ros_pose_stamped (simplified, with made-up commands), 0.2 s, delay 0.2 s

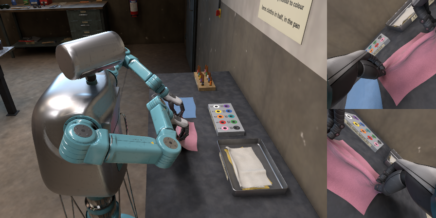R 400 146 68, 2 0 -100, 100 0 2, 0, tips 15 35 124, 22 48 125, 5 47 124. L 389 334 73, 2 0 -100, -100 0 -2, 0, tips 16 -53 122, 21 -68 124, 4 -62 125. Base. Camera 315 -850 846, 1 85 -52, 100 -2 -3
right_pose: {position: {x: 0.4003, y: 0.1455, z: 0.0682}, orientation: {x: 0.706, y: 0.708, z: 0.006, w: 0.008}}
right_gripper: {position: 0.0000}
right_thumb: {thumb_x: 0.0153, thumb_y: 0.0346, thumb_z: 0.1241}
right_index: {index_x: 0.0217, index_y: 0.0478, index_z: 0.1248}
right_middle: {middle_x: 0.0046, middle_y: 0.0474, middle_z: 0.1244}
left_pose: {position: {x: 0.3891, y: 0.3343, z: 0.0733}, orientation: {x: -0.708, y: 0.706, z: -0.009, w: 0.007}}
left_gripper: {position: 0.0000}
left_thumb: {thumb_x: 0.0165, thumb_y: -0.0531, thumb_z: 0.1219}
left_index: {index_x: 0.0209, index_y: -0.0683, index_z: 0.1244}
left_middle: {middle_x: 0.0038, middle_y: -0.0623, middle_z: 0.1247}
base: {forward: 0.0000, left: 0.0000, turn_left: 0.000}

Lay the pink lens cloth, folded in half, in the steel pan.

right_pose: {position: {x: 0.4055, y: 0.1454, z: 0.0818}, orientation: {x: 0.706, y: 0.708, z: 0.011, w: 0.011}}
right_thumb: {thumb_x: 0.0160, thumb_y: 0.0437, thumb_z: 0.1217}
right_index: {index_x: 0.0199, index_y: 0.0414, index_z: 0.1226}
right_middle: {middle_x: 0.0047, middle_y: 0.0449, middle_z: 0.1231}
left_pose: {position: {x: 0.3904, y: 0.3349, z: 0.0819}, orientation: {x: -0.708, y: 0.706, z: -0.010, w: 0.011}}
left_thumb: {thumb_x: 0.0157, thumb_y: -0.0560, thumb_z: 0.1204}
left_index: {index_x: 0.0209, index_y: -0.0670, index_z: 0.1241}
left_middle: {middle_x: 0.0040, middle_y: -0.0602, middle_z: 0.1239}
base: {forward: 0.0000, left: 0.0001, turn_left: 0.000}
